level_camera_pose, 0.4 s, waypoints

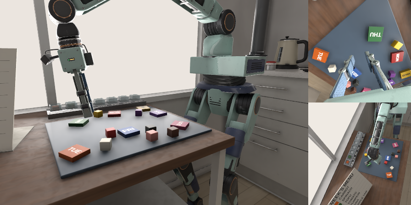R -208 152 570, 16 99 4, -22 0 98, 38. Base. Camera 235, 0 23 97, 100 0 0
R448538392516599504478500598038 B500500500

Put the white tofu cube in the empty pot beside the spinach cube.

R469541361524597501496500600038
